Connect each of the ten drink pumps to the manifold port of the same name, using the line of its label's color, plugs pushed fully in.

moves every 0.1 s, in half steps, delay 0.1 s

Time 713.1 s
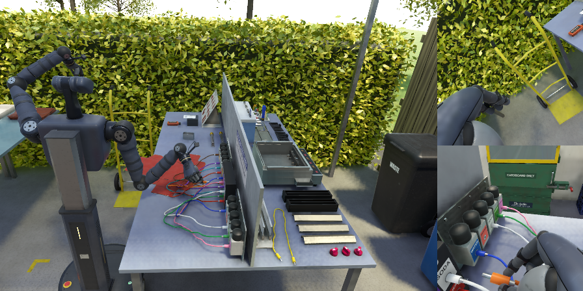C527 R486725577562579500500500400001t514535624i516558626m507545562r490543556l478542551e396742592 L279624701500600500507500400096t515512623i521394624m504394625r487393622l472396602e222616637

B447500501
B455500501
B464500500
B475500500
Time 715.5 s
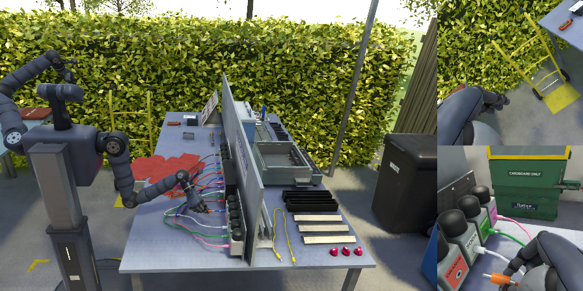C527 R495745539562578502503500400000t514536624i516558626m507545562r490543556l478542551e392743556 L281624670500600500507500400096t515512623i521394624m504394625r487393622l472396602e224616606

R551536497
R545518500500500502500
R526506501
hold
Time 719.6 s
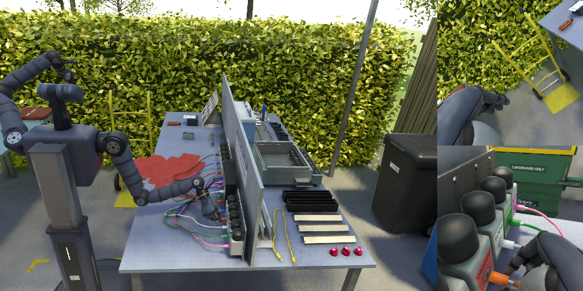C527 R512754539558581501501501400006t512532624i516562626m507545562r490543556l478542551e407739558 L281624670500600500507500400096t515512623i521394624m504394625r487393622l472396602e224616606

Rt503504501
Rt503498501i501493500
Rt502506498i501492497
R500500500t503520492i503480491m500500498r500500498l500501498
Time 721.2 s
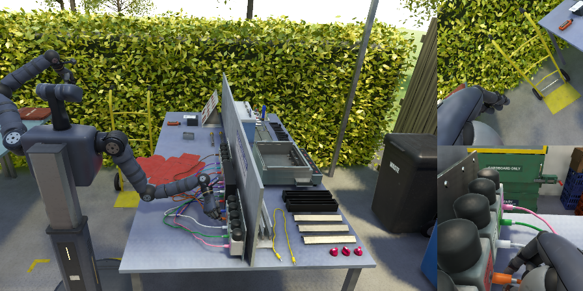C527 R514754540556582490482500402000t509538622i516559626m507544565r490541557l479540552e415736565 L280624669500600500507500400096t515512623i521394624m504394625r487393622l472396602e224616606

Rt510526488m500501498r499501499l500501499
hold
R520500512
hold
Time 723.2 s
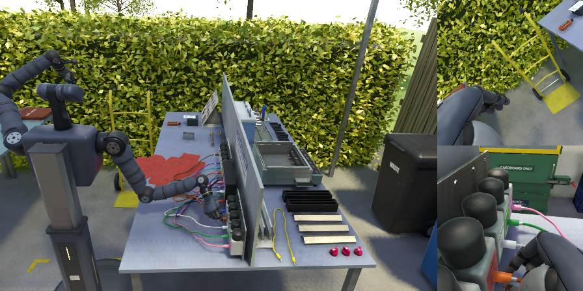C527 R515754540558582495491501400000t510539622i515563627m507545562r489543556l478541551e412738562 L280624670500600500507500400096t515512623i521394624m504394625r487393622l472396602e224616606

R499500492500484500500t500497500i499504500
Rt503494501i500503499m500499505r500500503l500500503
R498500498t505493502i500501499m500499504r500499504l500499503
Rt506493502i500499499m499499508r500498507l501498506
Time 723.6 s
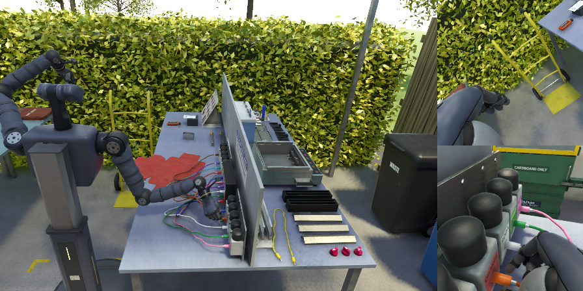C527 R515754539558581502503501400008t511532623i515567626m507544564r490542557l478541552e409739558 L281624670500600500507500400096t515512623i521394624m504394625r487393622l472396602e224616606

Rt503497501m500500503r500499504l500499504
R496496499i500498500m500500502r500501504l500500503
R484480499t500501500m500499504r500500502l500500502e492502490
R470462499500498500500r500500502
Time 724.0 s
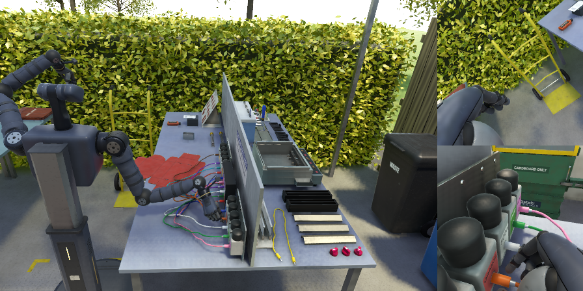C527 R514753539558581502503501400011t515528624i515566626m507544569r490542563l478540557e408739558 L281624670500600500507500400096t515512623i521394624m504394625r487393622l472396602e224616606

R458442499
R451426502498496500500m500501502r500500501l501500501
R450416508496492499500r500499501
R455410512492490499500e498500486
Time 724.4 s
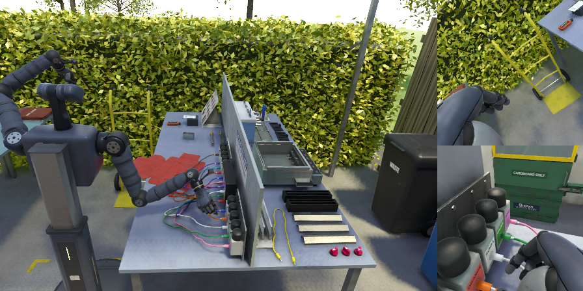C527 R504739539558581503506499400010t515529624i515565626m507543573r490541565l478539559e405740557 L281624670500600500507500400096t515512623i521394624m504394625r487393622l472396602e224616606

R472404521484484497500r500499501e514494478
R489402529478478498500e530488477
R498406532476476498500e541482477
R504412533476476498500e545480475
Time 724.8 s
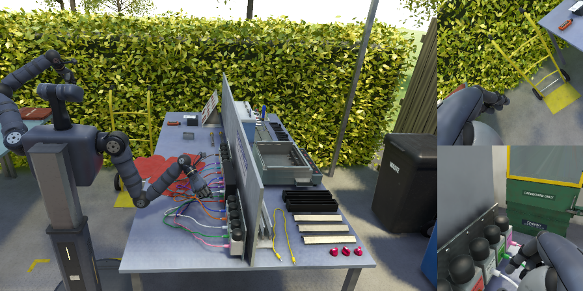C527 R499718544560580500519486403010t515529624i515565626m507543574r490540566l479540559e407739553 L281624670500600500507500400096t515512623i521394624m504394625r487393622l472396602e224616606

R509414532474474498500e549476476
R509414532474474498500
R506414534474476498500e547476508
R506412534474476496500e548474518
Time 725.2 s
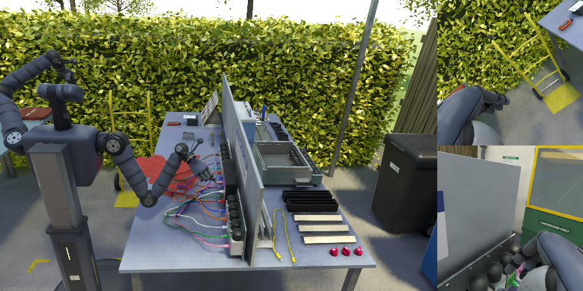C527 R501698551561579496536467413010t515529624i515565626m507543574r490540566l479540559e418733548 L281624670500600500507500400096t515512623i521394624m504394625r487393622l472396602e224616606

R506412534474474496500e548474527
R507414532474474498500e551468519
R507412532474476496500e556458504
R509406532475476492500e558450494
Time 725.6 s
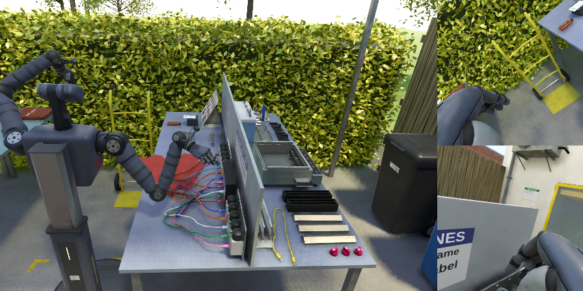C527 R502681558564577493549452427010t515529624i515565626m507543574r490540566l479540559e429727553 L281624670500600500507500400096t515512623i521394624m504394625r487393622l472396602e224616606

R509404532479476490500e557448498
R511402530482478487500e552446503
R513402531483480483500e546448506
R513402531485480481500e541448507
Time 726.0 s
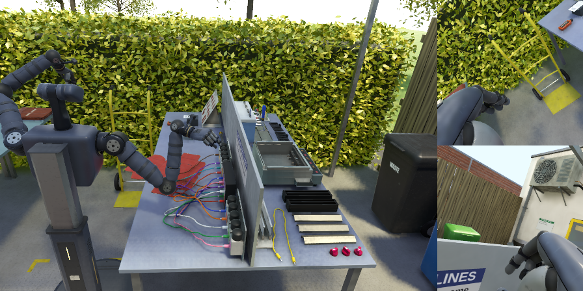C527 R505657565572569493556436448010t515529624i515565626m507543574r490540566l479540559e442715553 L281624670500600500507500400096t515512623i521394624m504394625r487393622l472396602e224616606

R513402531485480481500e539446509
R513402529485482481500e537446510
R514402527485482481500e532446512
R513402529485480481500e530446513
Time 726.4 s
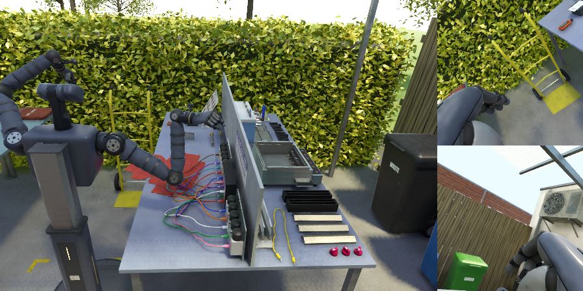C527 R508637572581559496553424463010t515529624i515565626m507543574r490540566l479540559e451703555 L281624670500600500507500400096t515512623i521394624m504394625r487393622l472396602e224616606

R513404529487480481500e527444517
R513404529487480481500e524444514
R513402529485482481500
R514402527485482481500
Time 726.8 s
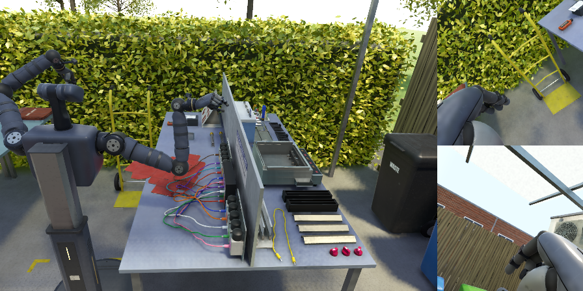C527 R511612579589546504546413481010t515529624i515565626m507543574r490540566l479540559e458690558 L281624670500600500507500400096t515512623i521394624m504394625r487393622l472396602e224616606

R516402527485480481500
R516404527485480481500
R512418522487484483500
R509436518490488486500
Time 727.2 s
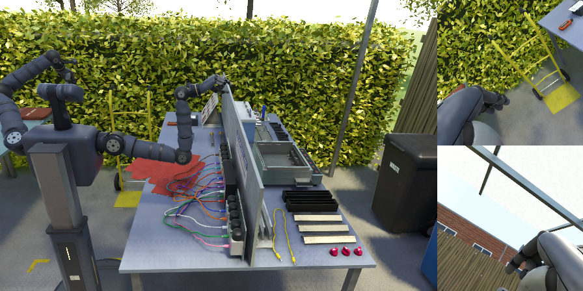C527 R515590586593535512535406498010t515529624i515565626m507543574r490540566l479540559e462676563 L281624670500600500507500400096t515512623i521394624m504394625r487393622l472396602e224616606

R505464509
hold
R500500500
hold
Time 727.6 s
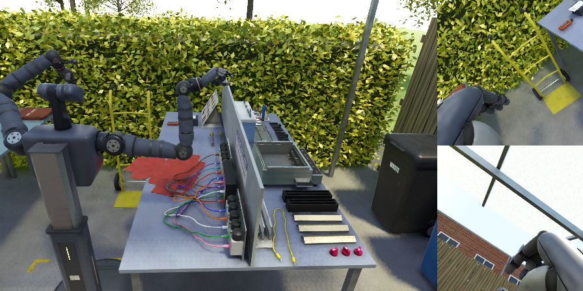C527 R516583588594531515531405502010t515529624i515565626m507543574r490540566l479540559e462670564 L281624670500600500507500400096t515512623i521394624m504394625r487393622l472396602e224616606

hold
R498494500e501494496 L500494500e500494500
R498482500e501482496 L500482500e500482500
R500470500e500470498 L500470498e500470500
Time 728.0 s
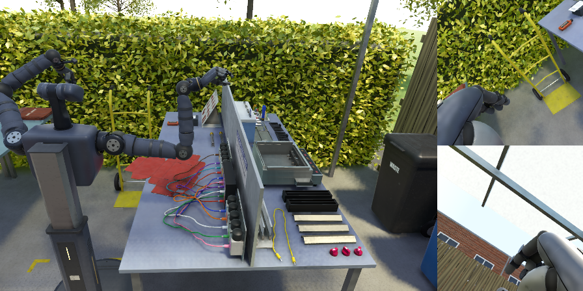C527 R516582588594531514531405502010t515529624i515565626m507543574r490540566l479540559e462670564 L281623670500600500507500400096t515512623i521394624m504394625r487393622l472396602e224615606

R500460500e500460500 L498460498e500462500
R498450498e500452502 L498450500e502456500
R498446498e502448502 L500446500e504452501
R500454500e500454500 L500454500e502454500
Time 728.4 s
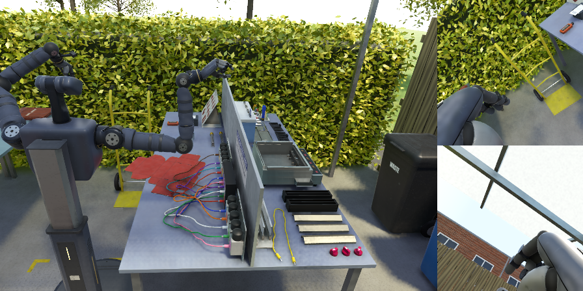C527 R516572588594531515531405502010t515529624i515565626m507543574r490540566l479540559e463661564 L281613670500600500507500400096t515512623i521394624m504394625r487393622l472396602e224607606

R500458500e500458500 L500458500e500456500
R500458500e500458500 L500458500e500458500
R500458500e500460500 L500458500e500458500
R500460500e500460500 L498460500e500458500
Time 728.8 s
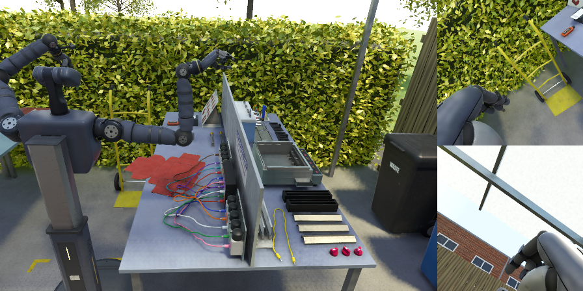C527 R516563588594531515531405502010t515529624i515565626m507543574r490540566l479540559e463650564 L281603670500600500507500400096t515512623i521394624m504394625r487393622l472396602e224597606

R500458500e500458500 L498458500e500458500
R500458500e500460500 L500458500e500458500
R500458500e500460500 L500458500e500458500
R500458500e500460500 L500458500e500458500
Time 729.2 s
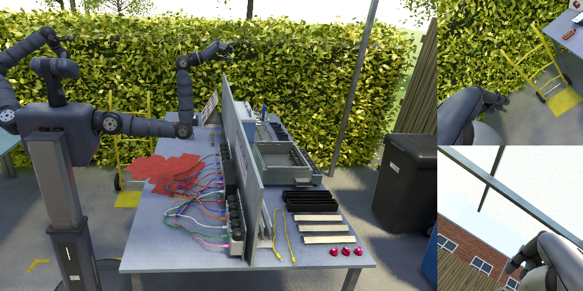C527 R516553588594531515531405502010t515529624i515565626m507543574r490540566l479540559e463641564 L281594670500600500507500400096t515512623i521394624m504394625r487393622l472396602e224587606

R500458500e500458500 L500458500e500458500
R498460500e500460498 L500460500e500460500
R498468500e499468496 L500468498e496464499
R500478498e499480496 L500478498e494472501
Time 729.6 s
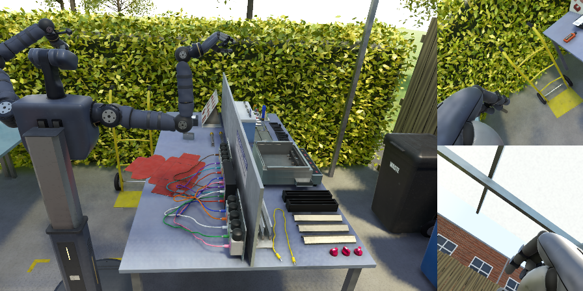C527 R516544588594531514531405502010t515529624i515565626m507543574r490540566l479540559e463632564 L281585670500600500507500400096t515512623i521394624m504394625r487393622l472396602e224578606

R500490498 L498490500e496486499
hold
hold
hold
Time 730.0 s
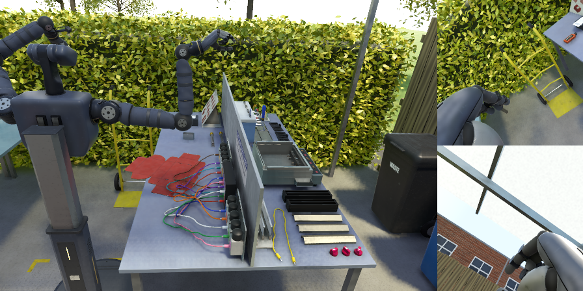C527 R516543588594531514531405502010t515529624i515565626m507543574r490540566l479540559e462629564 L281583669500600500507500400096t515512623i521394624m504394625r487393622l472396602e223574606

hold
hold
B495500500
B484500500
B472500500
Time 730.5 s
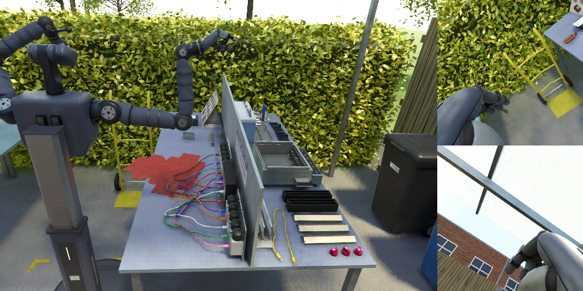C527 R516543588594531514531405502010t515529624i515565626m507543574r490540566l479540559e463629563 L281583669500600500507500400096t515512623i521394624m504394625r487393622l472396602e224574605

B462500500
B453500499
B446500499
R499498492500498500500 B440500499
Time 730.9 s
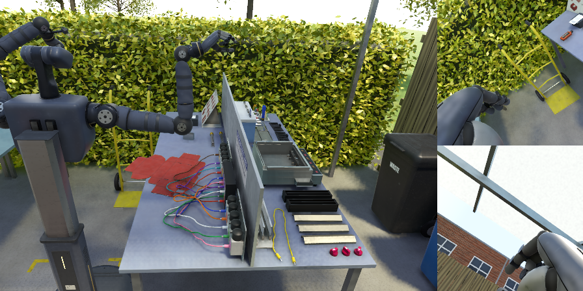C527 R517543576594531514531405502010t515529624i515565626m507543574r490540566l479540559e464629547 L282583657500600499507499400096t515512623i521394624m504394625r487393622l472396602e225574590

B437500500
B437500500
L500500500 B439500500
B442500499
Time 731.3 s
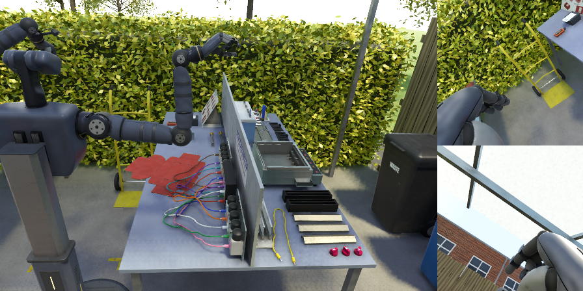C527 R519542547594531515531405503010t515529624i515565626m507543574r490540566l479540559e465629519 L284583629500600500507500400096t515512623i521394624m504394625r487393622l472396602e227574562

B448500499
B456500500
B466500500
B477500500
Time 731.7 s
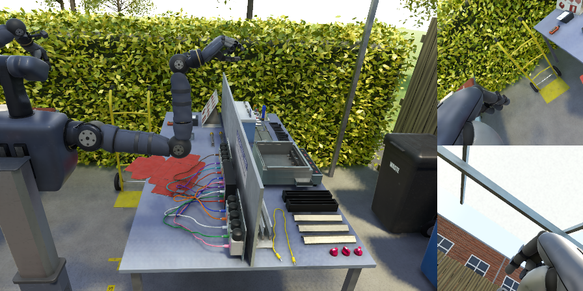C527 R521542518594531515531405502010t515529624i515565626m507543574r490540566l479540559e467629496 L286582601500600500507500400096t515512623i521394624m504394625r487393622l472396602e228574539

B489500500
B496500502
B497500507
B493500514
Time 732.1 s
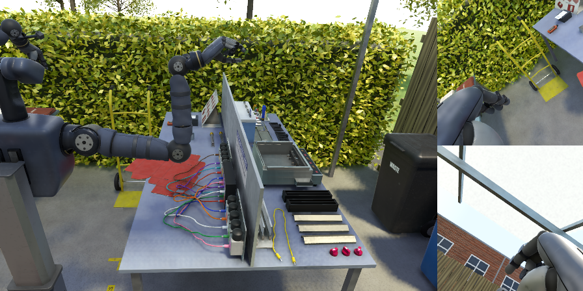C527 R521542512594531515531405502010t515529624i515565626m507543574r490540566l479540559e467629489 L286583595500600500507500400096t515512623i521394624m504394625r487393622l472396602e229574532

B488500521
R498498487 B484500527
L496494485 B480499534
R499498496 B476499540
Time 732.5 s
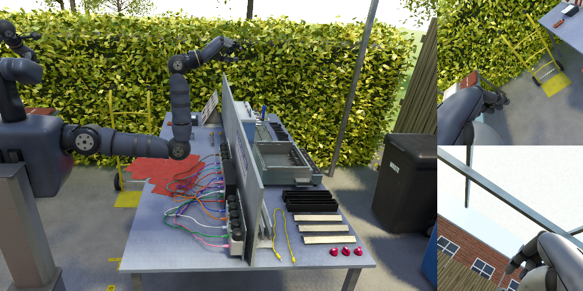C527 R518543521593531520531405504010t515529624i515565626m507543574r490540566l479540559e466629493 L279583589500600500512500401096t515512623i521394624m504394625r487393622l472396602e226574522

B473499545
B470499550
R500500500 L500500500 B468498556
B465498561
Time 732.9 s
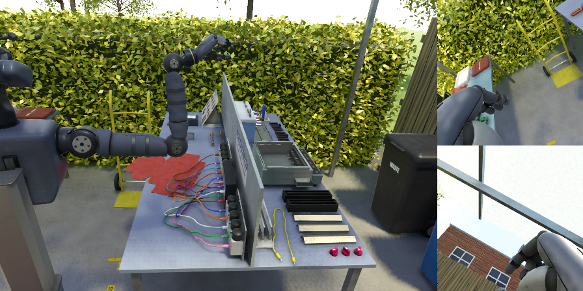C527 R512542532590531531530405508010t515529624i515565626m507543574r490540566l479540559e463629500 L266583571500600500524500403096t515512623i521394624m504394625r487393622l472396602e220574495

B462498564
L499498494 B459498568
R500500498 B457497573
B455497576
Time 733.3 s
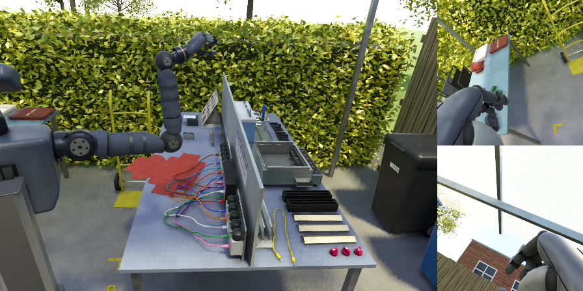C527 R496542552581531550527405514010t515529624i515565626m507543574r490540566l479540559e456629509 L247583536500600500545500411096t515512623i521394624m504394625r487393622l472396602e219574456

B454497577
B453496579
B453496581
B452496580
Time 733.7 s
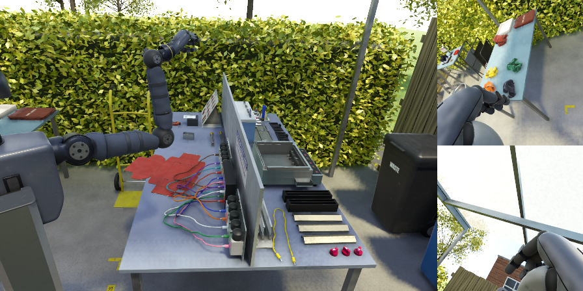C527 R477542567569531566524405520010t515529624i515565626m507543574r490540566l479540559e446629518 L237583499500600500562500422096t515512623i521394624m504394625r487393622l472396602e229574408

B452496580
B451496581
B452496580
B453496579
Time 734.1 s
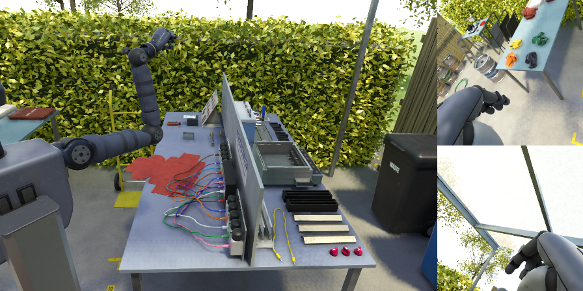C527 R446542581547531583517405526010t515529624i515565626m507543574r490540566l479540559e433629524 L236583447500600500582500443096t515512623i521394624m504394625r487393622l472396602e251575363

B454496577
B456496574
B458496570
B459497567
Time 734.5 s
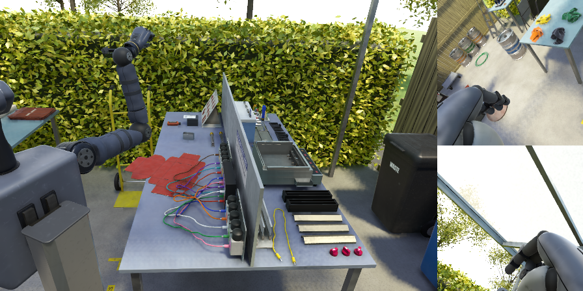C527 R419542585525531592510405529010t515529624i515565626m507543574r490540566l479540559e419629527 L248583404500600500594500465096t515512623i521394624m504394625r487393622l472396602e282575327

B461497562
R504502503 B464497560
B467497555
R500500502 B470498549
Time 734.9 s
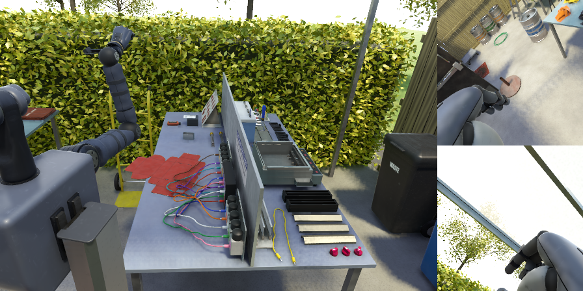C527 R396542584506531595504405531010t515529624i515565626m507543574r490540566l479540559e408629527 L266583372500600500599500485096t515512623i521394624m504394625r487393622l472396602e315575303

B474498543
B477498537
L497502504 B480498531
R500500502 L497500504 B484499524
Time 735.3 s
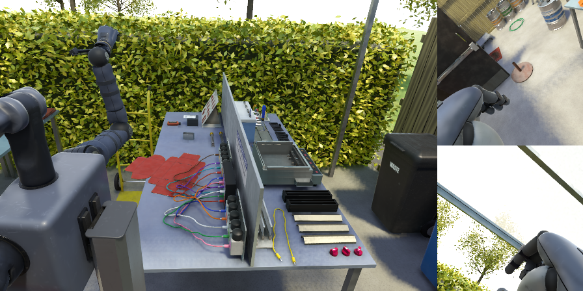C527 R380542580492531595500405531010t515529624i515565626m507543574r490540566l479540559e400629525 L282583351500600500600500500096t515512623i521394624m504394625r487393622l472396602e341575290

B488499518
B492499513
R498502502 L495502503 B496499508
B498499504
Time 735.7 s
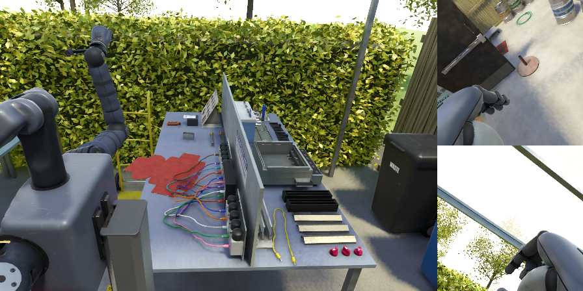C527 R374542578486531594498405531010t515529624i515565626m507543574r490540566l479540559e397629524 L290583344500600500600500506096t515512623i521394624m504394625r487393622l472396602e352574286

B496499503
B491499502
B486499500
B480499497
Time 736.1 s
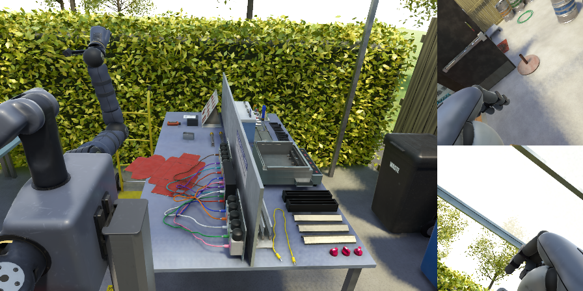C527 R373543578485531594497405531010t515529624i515565626m507543574r490540566l479540559e398629524 L291583343500600500600500507096t515512623i521394624m504394625r487393622l472396602e356574285

B475499495
B470499492
B466500490
B462500489
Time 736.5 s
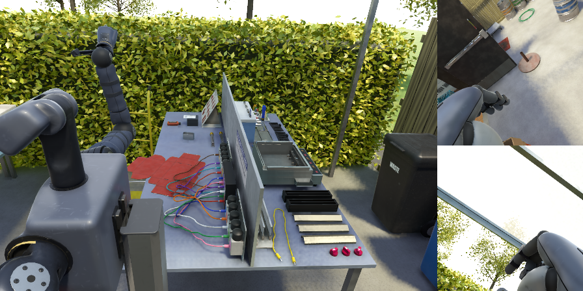C527 R382542577484531594497405531010t515529624i515565626m507543574r490540566l479540559e407629525 L303583341500600500600500508096t515512623i521394624m504394625r487393622l472396602e368574285

B457501490
B453501491
B449501492
B446501494
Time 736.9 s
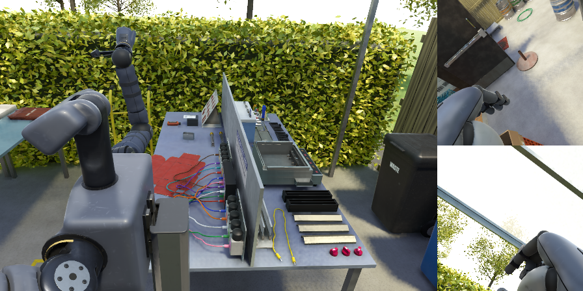C527 R401543580484531594497405531010t515529624i515565626m507543574r490540566l479540559e427629526 L321583344500600500600500508096t515512623i521394624m504394625r487393622l472396602e386574287

B442502494
B439502494
B437502497
B435502499
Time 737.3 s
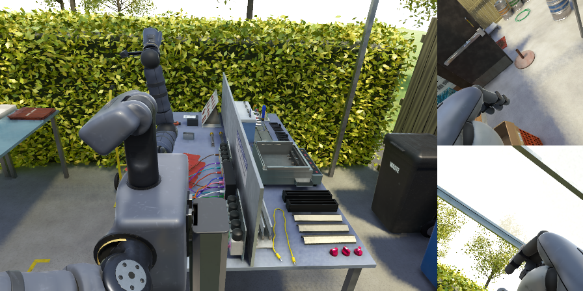C527 R429542582485531594497405531010t515529624i515565626m507543574r490540566l479540559e453629528 L347583347500600500600500507096t515512623i521394624m504394625r487393622l472396602e411574290

B432502500
B430501501
B429501502
B428501502
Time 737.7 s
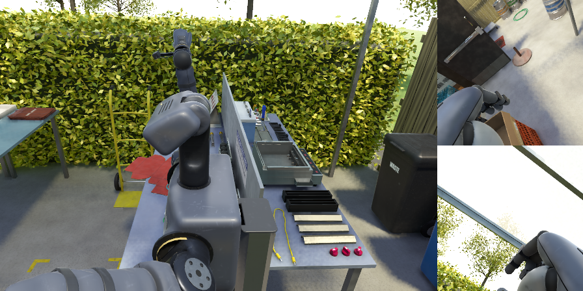C527 R456542584486531594498405531010t515529624i515565626m507543574r490540566l479540559e484629530 L373583349500600500600500506096t515512623i521394624m504394625r487393622l472396602e440574292

B428501502
B427501502
B427501502
B428501503
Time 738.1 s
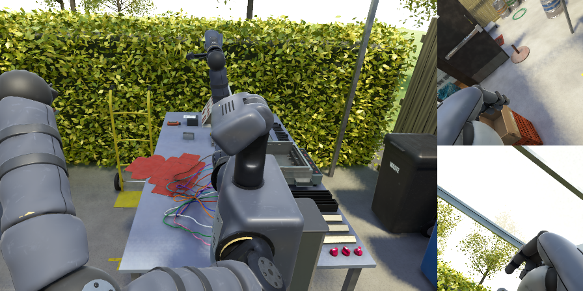C527 R493542586486531594498405531010t515529624i515565626m507543574r490540566l479540559e516629532 L409583351500600500600500506096t515512623i521394624m504394625r487393622l472396602e472574294

B429500503
B430500503
B432500501
B434501500
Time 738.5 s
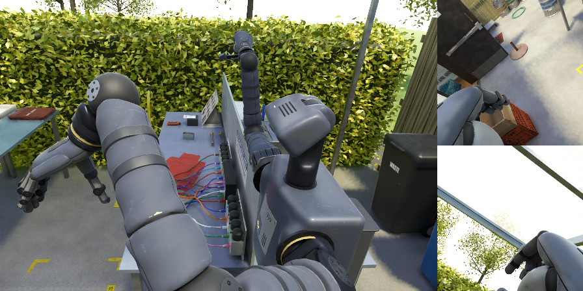C527 R524542588485531594498405531010t515529624i515565626m507543574r490540566l479540559e548629534 L442583353500600500600500507096t515512623i521394624m504394625r487393622l472396602e505574296

B436501500
B438500502
B441500503
B444500501
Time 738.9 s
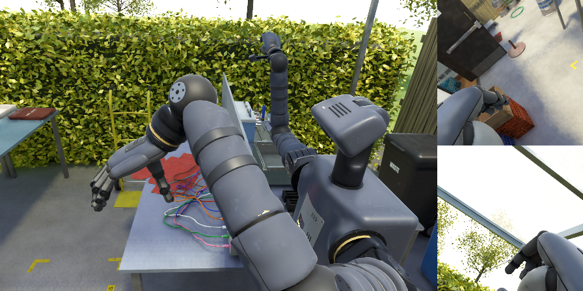C527 R553542590485531594498405531010t515529624i515565626m507543574r490540566l479540559e577629536 L470583355500600500600500507096t515512623i521394624m504394625r487393622l472396602e534574298

B448500500
B452500500
B456500500
B460500500
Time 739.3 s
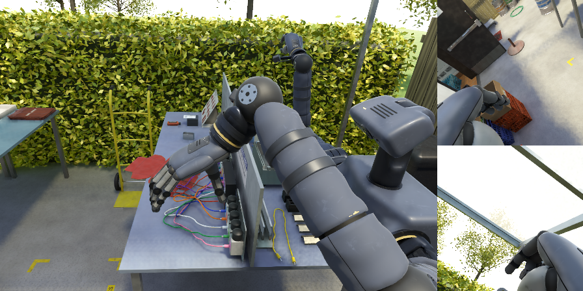C527 R577542591485531594498405531010t515529624i515565626m507543574r490540566l479540559e600629538 L494583356500600500600500507096t515512623i521394624m504394625r487393622l472396602e557574299

B464500500
B469500500
B474500500
B479500500
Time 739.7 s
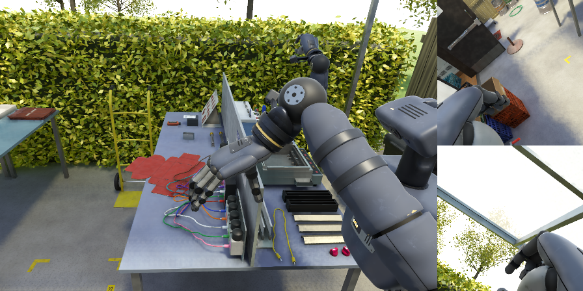C527 R593542592485531594498405531010t515529624i515565626m507543574r490540566l479540559e616629539 L511583357500600500600500507096t515512623i521394624m504394625r487393622l472396602e574574300

B484500500
B489500500
B494500499
hold
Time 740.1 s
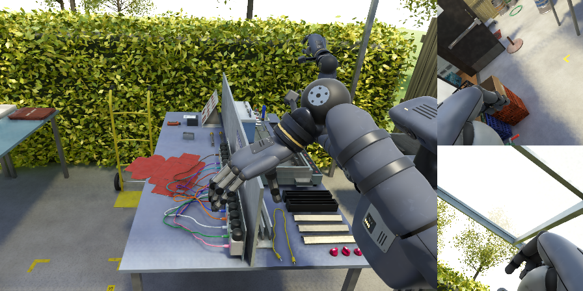C527 R600542593485531594498405531010t515529624i515565626m507543574r490540566l479540559e623629539 L518583357500600500600500507096t515512623i521394624m504394625r487393622l472396602e581574300

hold
B500500500
Rt500497501i500505501m499500504
Rt500485502i500517502m499503519
